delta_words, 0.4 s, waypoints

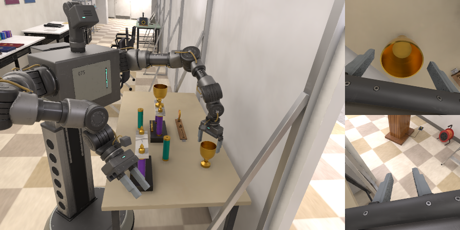R -56 517 527, 69 57 -45, -40 -22 -89, 40. L 230 657 1002, 0 100 0, -65 0 76, 110. Base. Camera 786, 3 45 89, 100 -7 0

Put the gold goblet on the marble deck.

R near 1 L right 1 down 21 tipaway 0 B500500500
